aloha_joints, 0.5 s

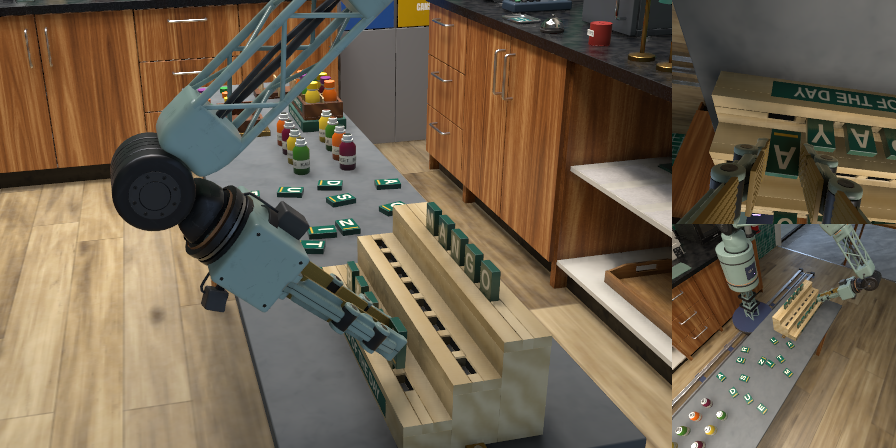R joints -1 71 61 -2 96 0, 788 -4 121, -74 -4 -67, 3 -100 3, 35. Torso joints 226. Camera 1035 858 642, -20 -90 -39, -97 23 -2
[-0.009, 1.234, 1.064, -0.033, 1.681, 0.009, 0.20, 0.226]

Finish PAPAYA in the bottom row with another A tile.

[-0.001, 1.260, 1.057, 0.000, 1.690, -0.002, 0.00, 0.226]
